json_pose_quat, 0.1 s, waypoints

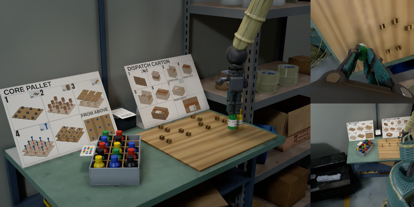R 581 -477 122, -1 0 -100, 36 -93 0, 20. Base. Camera 368 1042 670, 33 -88 -33, -94 -35 0
{"arm": {"position": [0.581, -0.477, 0.122], "rotation": [0.001, -0.983, -0.185, 0.003], "gripper": 0.020}, "base": [0.000, 0.000, 0.000]}

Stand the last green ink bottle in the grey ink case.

{"arm": {"position": [0.616, -0.437, 0.151], "rotation": [0.000, -0.983, -0.185, 0.003], "gripper": 0.015}}
